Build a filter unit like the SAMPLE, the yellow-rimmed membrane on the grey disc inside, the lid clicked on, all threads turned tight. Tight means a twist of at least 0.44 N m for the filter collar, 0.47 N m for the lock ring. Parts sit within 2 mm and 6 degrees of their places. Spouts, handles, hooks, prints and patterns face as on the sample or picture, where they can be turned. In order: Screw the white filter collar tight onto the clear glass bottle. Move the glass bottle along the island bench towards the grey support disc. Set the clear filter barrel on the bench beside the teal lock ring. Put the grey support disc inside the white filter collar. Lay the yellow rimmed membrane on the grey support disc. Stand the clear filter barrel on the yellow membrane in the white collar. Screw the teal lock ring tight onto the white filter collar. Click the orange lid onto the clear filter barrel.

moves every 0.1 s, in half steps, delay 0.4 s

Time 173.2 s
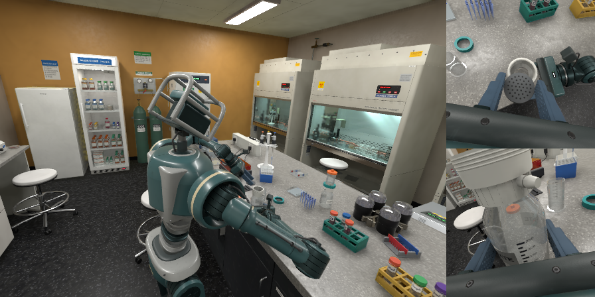C516 R548646492484524596599501516069e565611368 L538612488571570488482501402046e453570554

L536508494
L543512494
L536512494
L523514496
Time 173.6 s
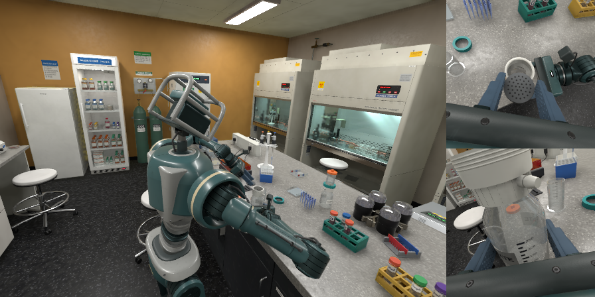C516 R548646492484524596599501516069e565611368 L538612488571570487482500402046e454570554

L511514498
L504514500
L502514501
L500508500
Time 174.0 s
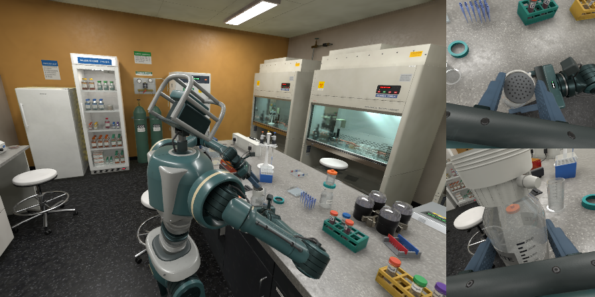C516 R548646492484524596599501516069e565611368 L547615487570570487482500402046e460571552

L498502499500500500510
L498500499500500500509
hold
hold
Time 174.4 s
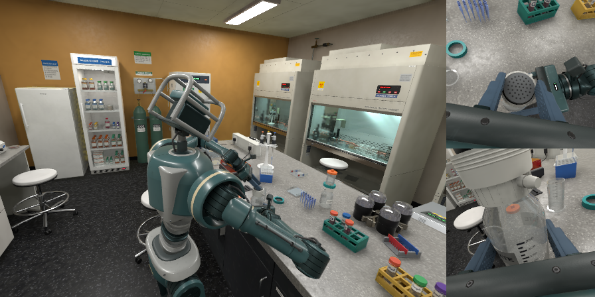C516 R548646492484524596599501516069e565611368 L548618486570570487482500402046e462573552

hold
hold
L492476505
L485458518500498500505e473468509
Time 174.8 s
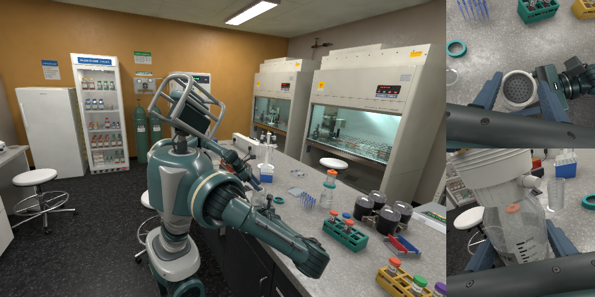C516 R548646492484524596599501516069e565611368 L548618486571570487482500402055e462574552

L481468553500484500500
L481494587500468500500
L483510604500460500500
L483516609499460502500e451508512
L483518609499460502500e451508512
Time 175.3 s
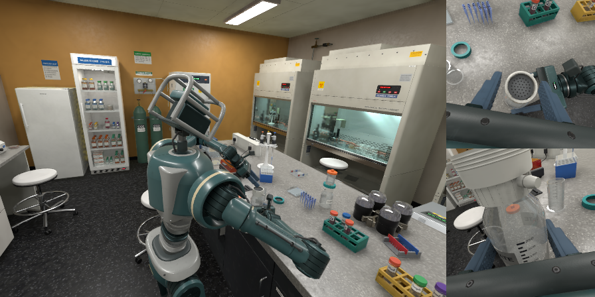C516 R548646492484524596599501516069e565611368 L546612490571570489484500401060e459570552

L483516609500460500500e457508507
L483522609500460500500e461512507
Re500500500 L482526606499460502500e469512503
L481534602499458502500e480516503
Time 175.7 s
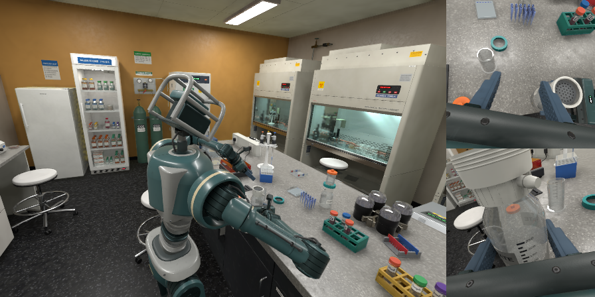C516 R548646492484524596599501516069e565611368 L542614512571570509513500401060e448572556

L483542598499456502500e489518500
L483552592500456500500e501520498
L481562587502456501500e504524500
L482570577501456503500e518526498
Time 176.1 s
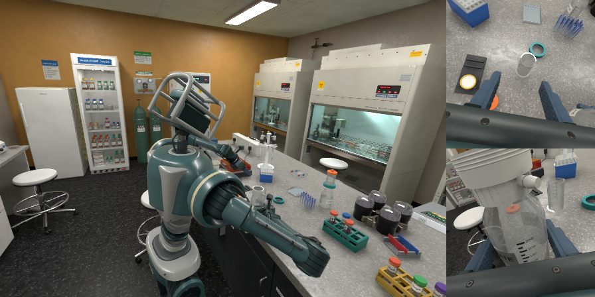C516 R548646492484524596599501516069e565610368 L538620536564571530543499410060e439574557

L483578568499456502500
L485584558500456500500
L486586548500460500500
L489574534500468500500
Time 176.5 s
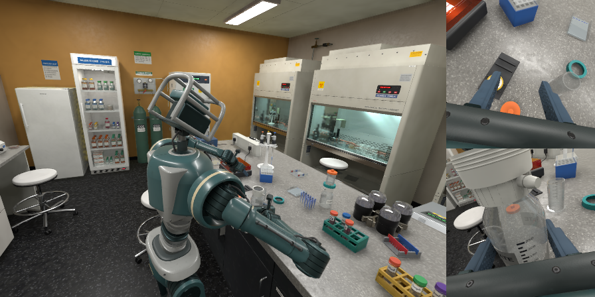C516 R548646492484524596599501516069e565611368 L534632556550572549570500429060e438578557

L492552521500478500500
L497526509500490500500
L499508502
L501500498500500500500
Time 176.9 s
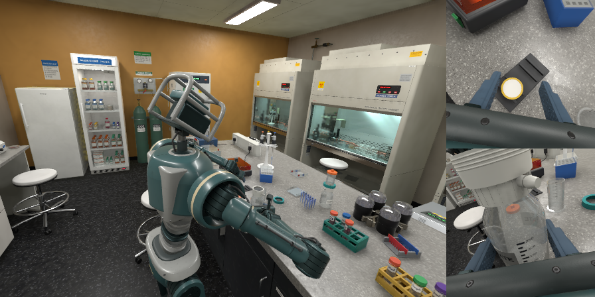C516 R548646492484524596599501516069e565611368 L531652569530572562590500456060e446589555

hold
L500502500
L500512500
L502524501
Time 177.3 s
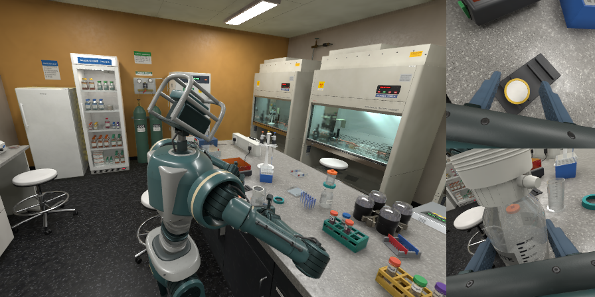C516 R548646492484524596599501516069e565611368 L530656570527572563592500461060e447591555

L502528501e512506496
L499524502
L500520500
L498522499
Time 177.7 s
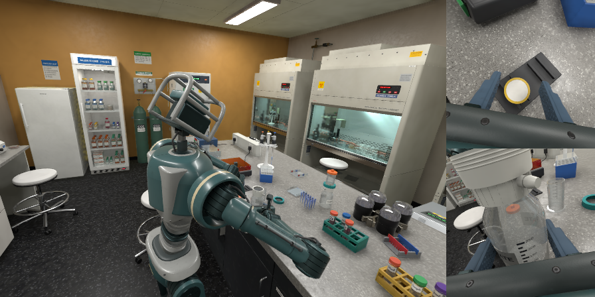C516 R548646492484524596599501516069e565611368 L531657570527572563592500461060e448591555

L500514500
hold
hold
L500500500500500500483
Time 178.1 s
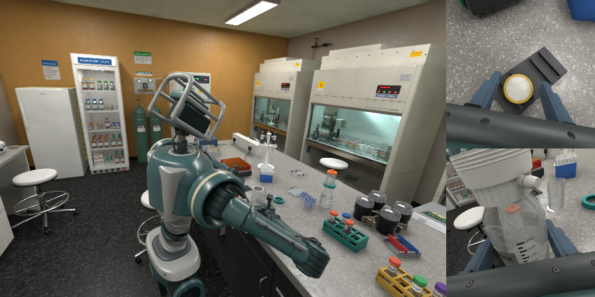C516 R548646492484524596599501516069e565611368 L531663570527572563592500461060e449593554

hold
hold
hold
hold
hold
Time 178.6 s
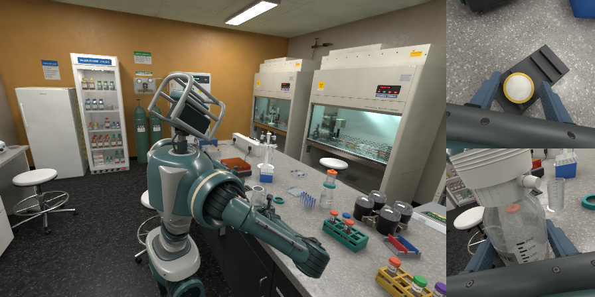C516 R548646492484524596599501516069e565611368 L531664570527572563592500461056e450594554

L501474496500504500496
L501448492500512500500
L504422484499524502500
L506404477499536502500
L510394474500544500500e446446514
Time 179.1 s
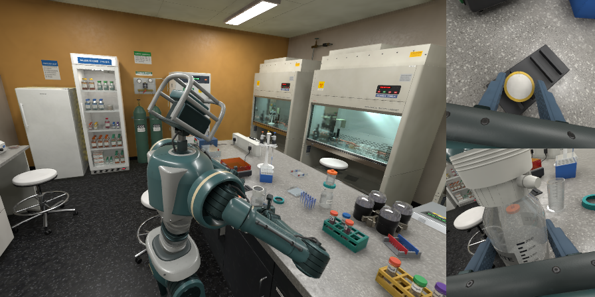C516 R548646492484524596599501516069e565611368 L531664570527572563592500461046e450594553

L509396469500546500500e447446510
L508398460500548500500e453452506
L510402450500550500500
L511412436500554500500
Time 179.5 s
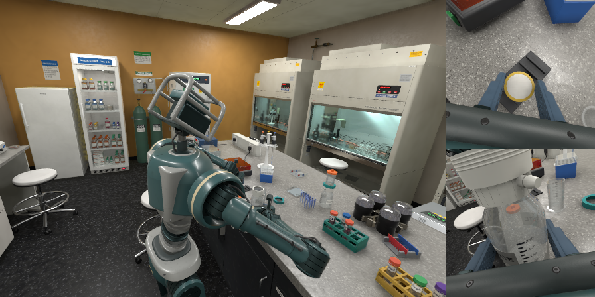C516 R548646492484524596599501516069e565611368 L532648567537573558584500445045e442586556

L510428421500554500500
L509448405500554500500
L510464393499554502500
L510480386499550502500e520484499
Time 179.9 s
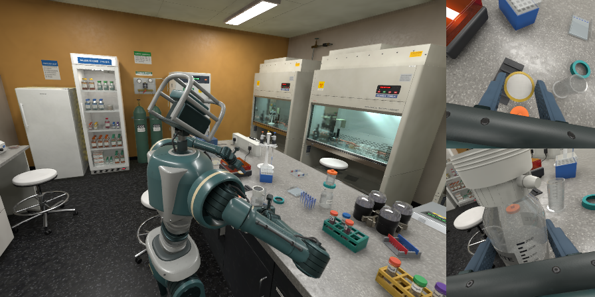C516 R548646492484524596599501516069e565611368 L534626558556572541558500419045e432576557

L511492383500548500500e530486498
L509500384500546500500e534496500
L508502381498546499500e541498498
L506502381498546499500e549492495
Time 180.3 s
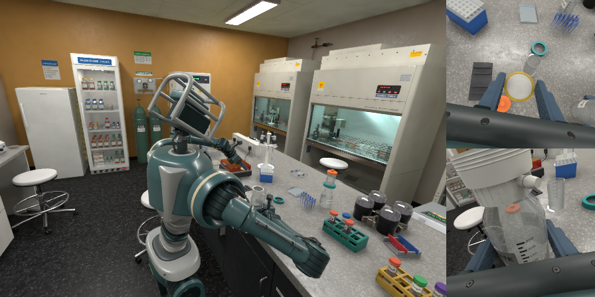C516 R548646492484524596599501516069e565611368 L536613534568573512516501401045e430571557

L506500385500544500500e556494493
L505498406500538500500e550498493
L502500430499528502500e541498492
L500500466500514500500
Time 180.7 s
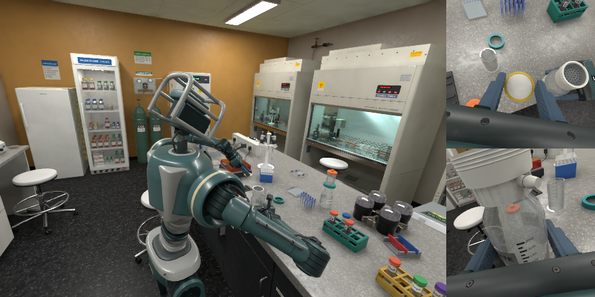C516 R548646492484524596599501516069e565610368 L538612512568572491486501401045e436570557

L500500489
L500500500498500499500
hold
hold
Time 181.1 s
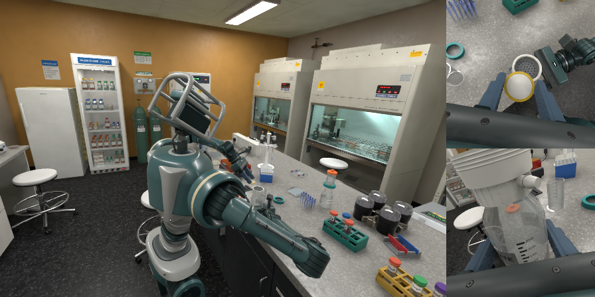C516 R548646492484524596599501516069e565611368 L538612491563573472459500409045e447569556

L521506489
L542510479
L542514479
L530518488
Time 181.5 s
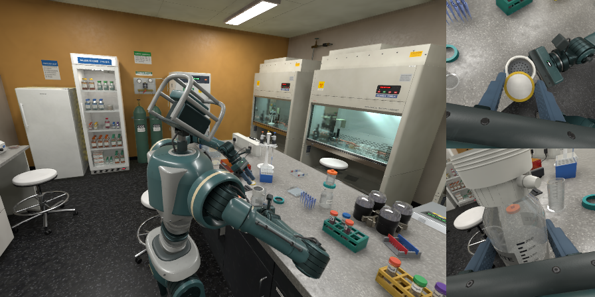C516 R548646492484524596599501516069e565611368 L539612490562572470457500410045e448569556

L515518495
L505518498
hold
L501504498500500500510
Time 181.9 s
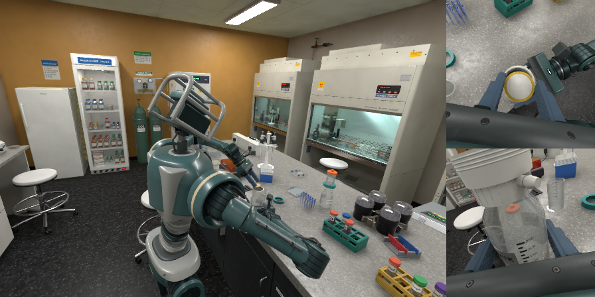C516 R548646492484524596599501516069e565611368 L545614487562573470457500410045e455570554

hold
hold
hold
hold
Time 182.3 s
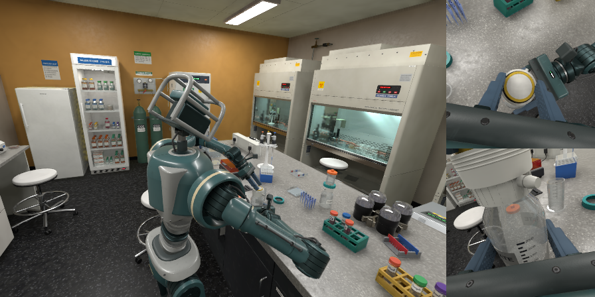C516 R548646492484524596599501516069e565611368 L547618486562572470457500410045e458572553

hold
L493476508
L490456520500498500514e476472506
L499468553501490498500e464478510
L512494583501482498500
L521510599500478500500
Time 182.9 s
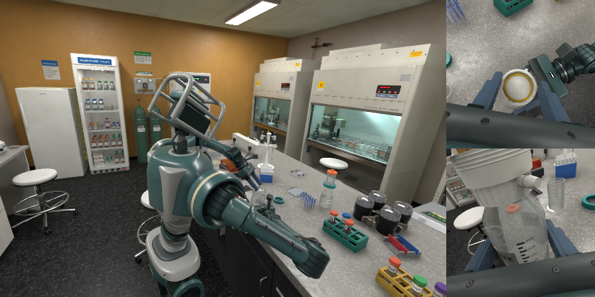C516 R548646492484524596599501516069e565611368 L547618486562572470457500410055e458572553

L523516600500478500500
L523524598501476498500
L521532598499476497500
L520546591499476497500
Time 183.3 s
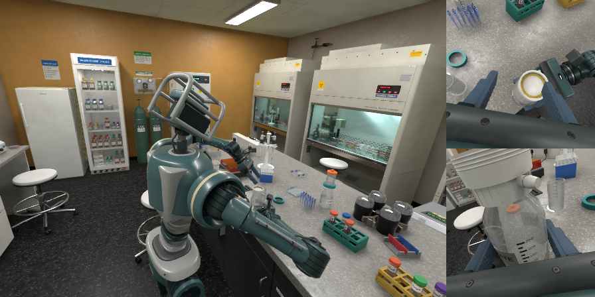C516 R548646492484524596599501516069e565610368 L547612497565572475464501407069e451569555

L519558582501474496500
L517570568501474496500e504526500
L513576556501476498500
L507566539501482498500
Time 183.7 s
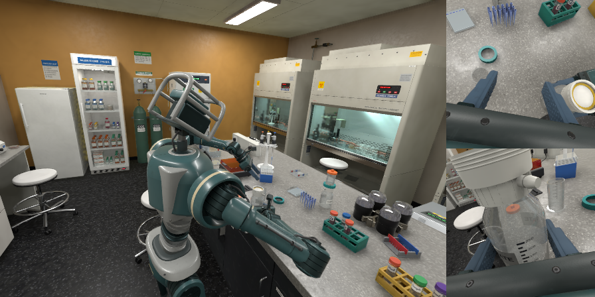C516 R548646492484524596599501516069e565610368 L553617518569571486481500402069e446573556

L504550523501486498500
L502526511
hold
hold
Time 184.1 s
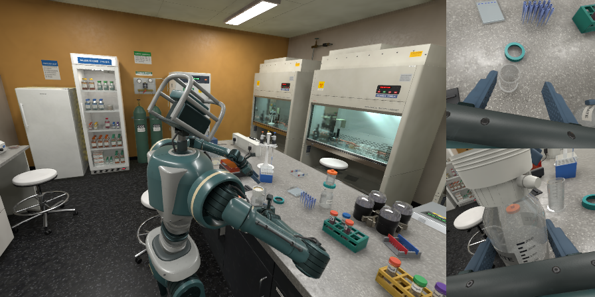C516 R548646492484524596599501516069e565611368 L556632534571570500499500400069e447579556

L498500499
hold
hold
L522508499
L540518500
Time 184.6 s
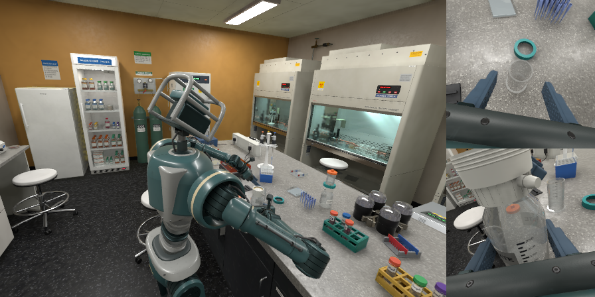C516 R548646492484524596599501516069e565611368 L557639537572569504506500400069e447583556

L547526500
L542532501
L532534501
L523536500e526514488
L516534502e523512489
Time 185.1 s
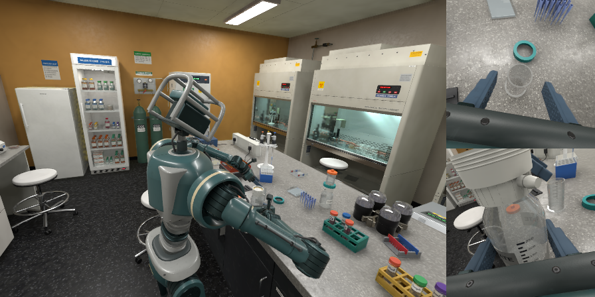C516 R548646492484524596599500516069e565611368 L561641537572569504505500400069e452585555

L513530500
L506520500
hold
hold
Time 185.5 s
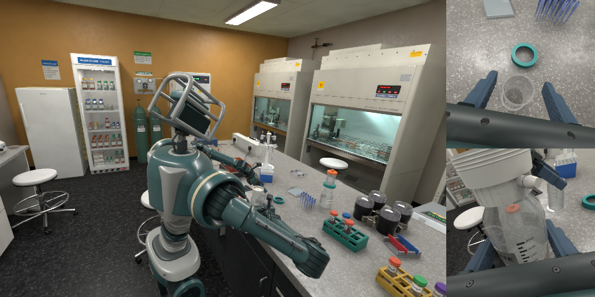C516 R548646492484524596599501516069e565611368 L569648537572570504505500400069e459588552

L498500499500500500472
hold
L500500500
hold
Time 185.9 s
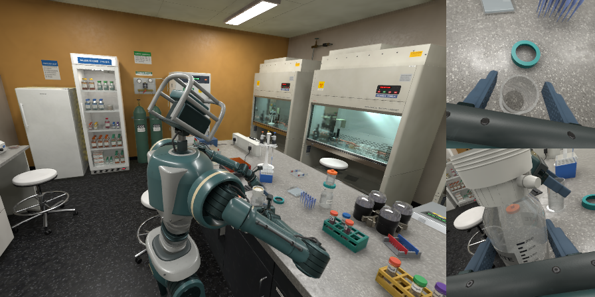C516 R548646492484524596599501516069e565611368 L571653537572569504506500400069e462591550

hold
hold
hold
L500498500500500500493
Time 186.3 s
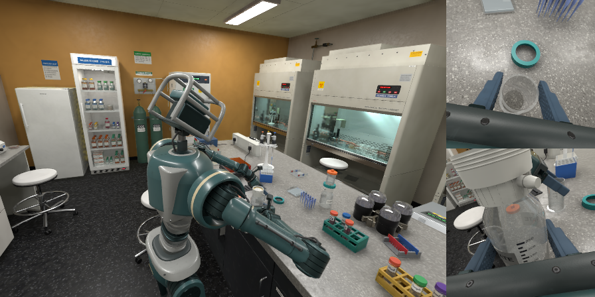C516 R548646492484524596599501516069e565611368 L571653537572569504506500400049e461591550

L500498500500500500504
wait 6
L498478499500502500500
L497452497500506500500
L495424492500512500500
L492408488500518500500
L490398486500522500500e481440512
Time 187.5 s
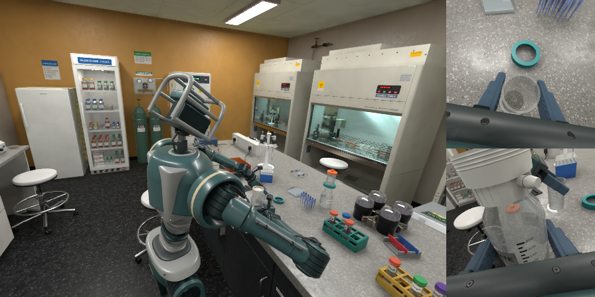C516 R548646492484524596599501516069e565611368 L571653537572570504506500400047e462590550

L489398483499524502500
L486398480499526502500
L481400476500526500500
L471406468500528500500
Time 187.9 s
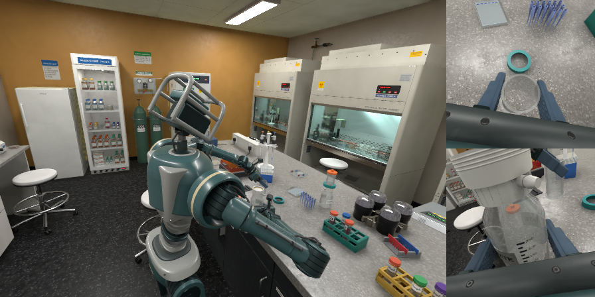C516 R548646492484524596599501516069e565611368 L569638536572569498497500400047e458582553

L460416458500530500500
L449428443498530499500
L439446435498530499500
L431464427500530500500
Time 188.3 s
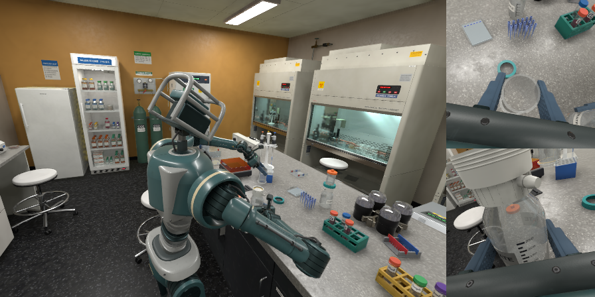C516 R548646492484524596599501516069e565611368 L566615532570570485478501402047e454572554

L426482423499528502500e459492506
L426494423499524502500
L427500426499522502500
L440500437500520500500
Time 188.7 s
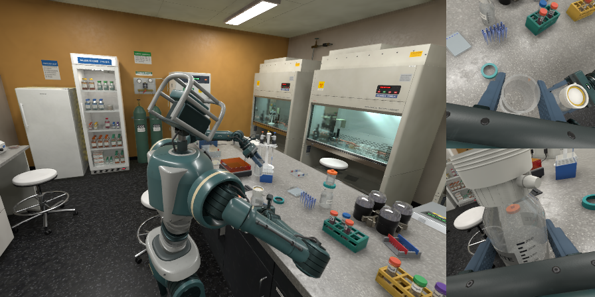C516 R548646492484524596599501516069e565611368 L555599520565569469457501410047e447569556

L457502456500514500500
L479502477
L494502493497502501500
hold
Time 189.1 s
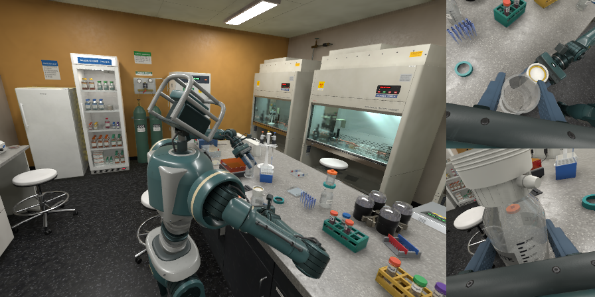C516 R548646492484524596599501516069e565611368 L539597504558570458440501420047e439568557

L500500500500500500500
L503500497
L517502483
L535504468
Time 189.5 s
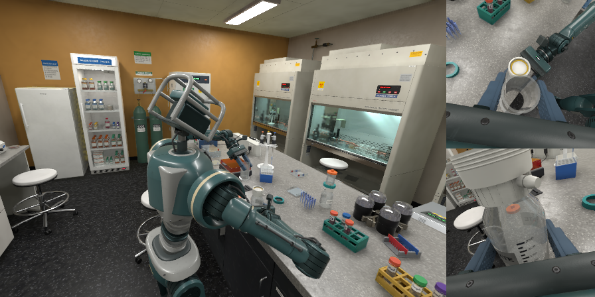C516 R548646492484524596599501516069e565611368 L533597498555570454435500424047e437568557

L548506458e562482489
L551506455e568484485
L551504455e566492484
L547506460e560494482
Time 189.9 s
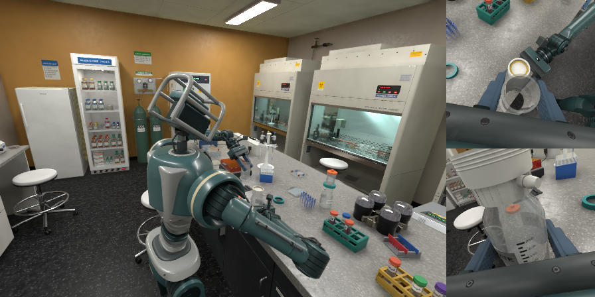C516 R548646492484524596599500516069e565611368 L534597496555570454435500424047e439568557

L532512471
L516516485
L504518495
L500518500
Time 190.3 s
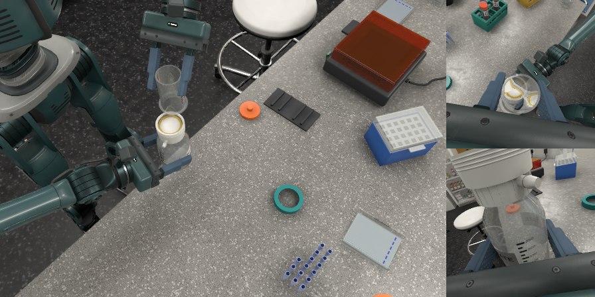C560 R478690353581524554556501417069e373655287 L472643354480570431404500528047e495610465

L500518500
L500518500
L499514501
hold
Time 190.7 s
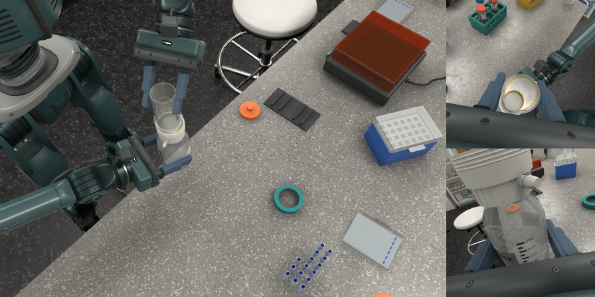C560 R478690353580524554556501417069e373655287 L471646347480570431404500527047e496610459

hold
L497504500500500500523
hold
hold
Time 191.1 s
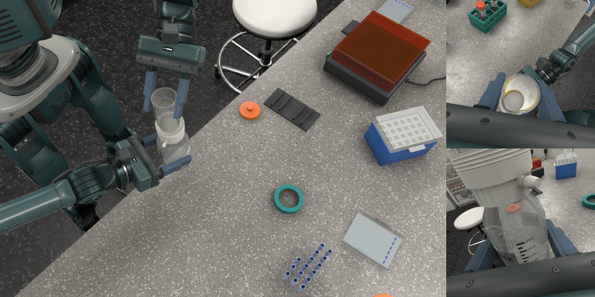C560 R478690353581524554556501417069e373655287 L471649348480569431404500527047e496612459

L500504500
hold
hold
hold
hold
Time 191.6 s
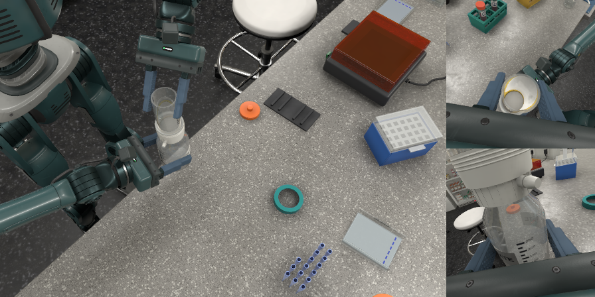C560 R478690353581523554556500417069e373655287 L471649348481570431404500527052e496612459

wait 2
L501490510
L507472527
L520454542500498500518
L534444551500496500500
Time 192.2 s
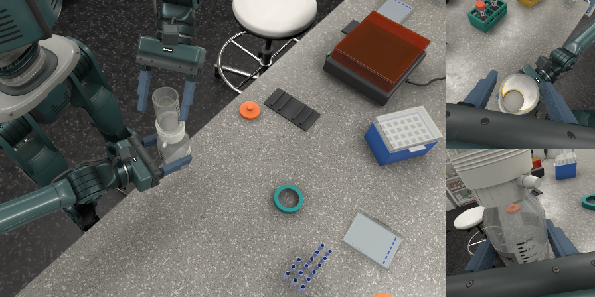C560 R478690353581524554556501417069e373655287 L471650348480569431404500527070e496612459

L554462531500486500500
L576496488499474499500
L592522459499468499500e504496473
L595530450499466499500e505496460
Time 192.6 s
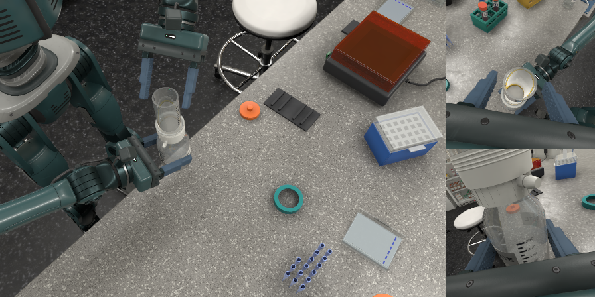C560 R478690353581524554556501417069e373655287 L473644353481569430404500527072e496610465

L596530452499464499500e505498458
L595532453499464499500
L596540454499462499500
L589550456497462497500
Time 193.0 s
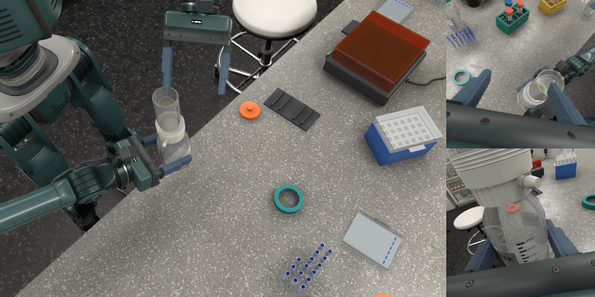C560 R478690353580524554556501417069e373655287 L488641352493569428401501511088e495609467

L585558460497460497500
L576568466497460497500
L566578470496460499500
L555588476496460499500
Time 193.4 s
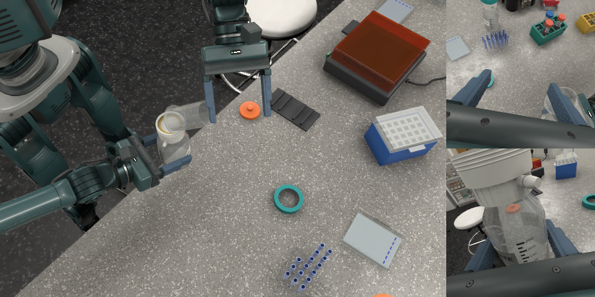C560 R478690353580524554556501417069e373655287 L509648342512568428401501484088e496610456

L544594481497460497500e491548441
L535600487497462497500e487554448
L530602490497464497500e483564446
L524604493499466499500
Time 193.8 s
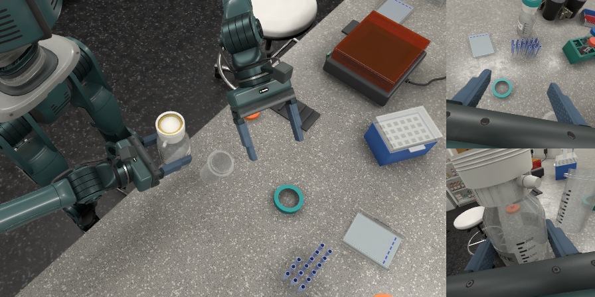C560 R478690353581524554556500417069e373655287 L526663334534567434410501455088e496616444

L517592494499470499500
L511570497497476500500
L507544499499484499500
L503520500
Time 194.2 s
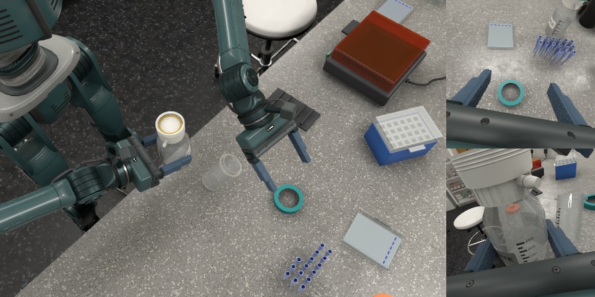C560 R478690353581524554556501417069e373655287 L535684331552566445427501432088e494628433

L500504500500498500500
hold
hold
L500514497
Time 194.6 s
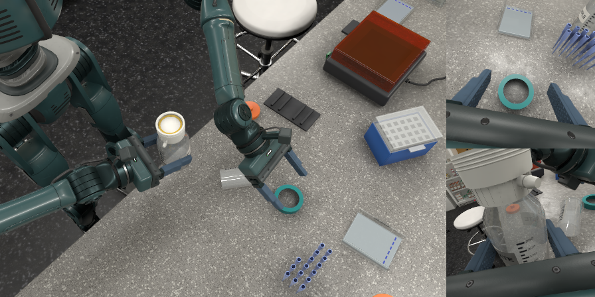C560 R478690353581524554556501417069e372655287 L538700330561565455440500420088e489639424

L503528497
L501534499
L501532501
L501530501
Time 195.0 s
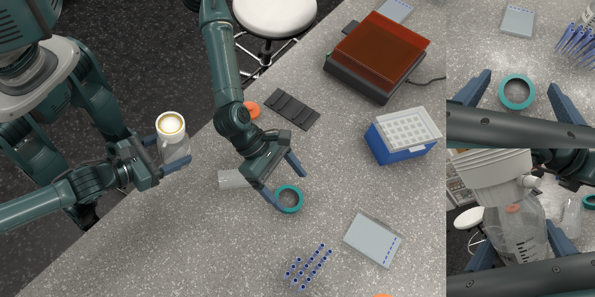C560 R478690353581524554556501417069e373655287 L538701331562565456441500419088e489640424

L500536503
L501536501500500500473
hold
hold
